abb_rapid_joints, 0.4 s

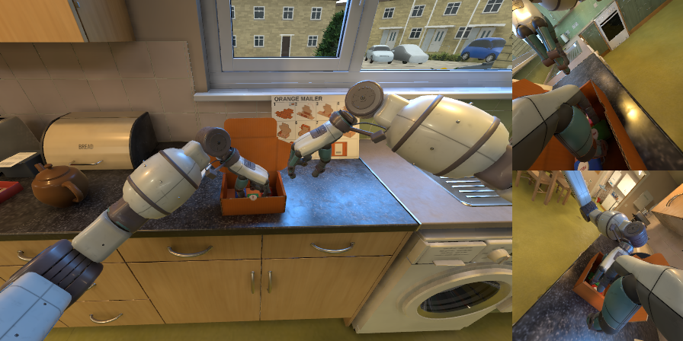R joints 104 49 -65 99 104 -74 -52, 734 -151 139, 18 1 -98, -8 100 0, 31, tips 21 22 153, 22 94 155, 8 54 93. L joints 82 27 -46 96 76 -82 -37, 743 8 23, 10 1 -100, -6 100 1, 24, tips 21 -27 153, 23 -86 154, 9 -56 78. Torso joints 427. Base. Head 0 34. Camera 228 0 489, 83 0 -56, 0 -100 0
T_ROB_R: MoveAbsJ [103.6,49.3,-64.6,98.8,104.0,-73.6,-51.6], vmax, fine, tool0;
T_ROB_R: g_MoveTo 31.2;
T_ROB_R: Set_thumb [21.1,22.3,152.9];
T_ROB_R: Set_index [21.8,93.5,154.8];
T_ROB_R: Set_middle [8.3,54.4,93.3];
T_ROB_L: MoveAbsJ [82.0,27.3,-46.0,95.7,75.8,-82.1,-37.4], vmax, fine, tool0;
T_ROB_L: g_MoveTo 24.3;
T_ROB_L: Set_thumb [21.5,-26.5,153.2];
T_ROB_L: Set_index [22.7,-86.3,153.7];
T_ROB_L: Set_middle [8.9,-56.2,78.2];
Set_torso [427.3];
Set_base [0.0,0.0,0.0];
Set_head [-0.1,34.0];

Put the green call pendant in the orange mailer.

T_ROB_R: MoveAbsJ [103.6,49.4,-64.6,98.9,104.0,-73.6,-51.6], vmax, fine, tool0;
T_ROB_R: g_MoveTo 31.1;
T_ROB_R: Set_thumb [21.2,22.2,152.9];
T_ROB_R: Set_index [21.6,93.6,154.8];
T_ROB_R: Set_middle [8.3,54.3,93.5];
T_ROB_L: MoveAbsJ [84.0,27.4,-45.3,96.9,76.6,-84.1,-35.5], vmax, fine, tool0;
T_ROB_L: g_MoveTo 31.5;
T_ROB_L: Set_thumb [21.5,-22.5,153.2];
T_ROB_L: Set_index [21.6,-91.9,154.1];
T_ROB_L: Set_middle [8.9,-56.2,79.2];
Set_base [-0.1,0.0,0.0];
Set_head [-0.2,34.0];
